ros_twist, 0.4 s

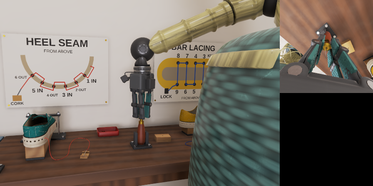R 580 95 129, 0 0 -100, 57 -82 0, 19. Camera -180 319 315, 95 -27 -14, -27 -96 2

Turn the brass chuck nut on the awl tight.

twist: {linear: {x: 0.000, y: 0.000, z: 0.000}, angular: {x: 0.01, y: -0.01, z: -2.07}}
gripper: {position: 0.009}
